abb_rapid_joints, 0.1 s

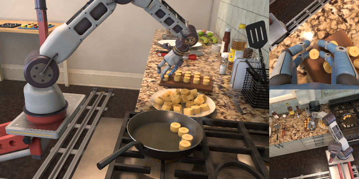R joints -27 41 85 30 69 -38, 760 367 962, -38 32 -86, 64 76 0, 18, tips 18 -17 145, 18 17 145, -18 21 146, -18 -21 146. Torso joints 397. Base. Camera 742 -868 1398, -10 91 -40, 99 12 3
MoveAbsJ [-26.7,41.3,84.8,29.5,69.4,-37.6], vmax, fine, tool0;
g_MoveTo 18.4;
Set_thumb [18.4,-17.2,145.1];
Set_index [18.4,17.2,144.5];
Set_middle [-18.4,20.8,145.9];
Set_ring [-18.4,-21.4,145.9];
Set_torso [397.2];
Set_base [0.0,0.0,0.0];

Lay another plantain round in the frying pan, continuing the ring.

MoveAbsJ [-26.7,39.8,83.9,29.1,71.5,-36.4], vmax, fine, tool0;
g_MoveTo 7.2;
Set_thumb [18.4,-15.5,144.4];
Set_index [18.4,14.5,143.8];
Set_middle [-18.4,13.9,143.9];
Set_ring [-18.4,-14.0,143.9];
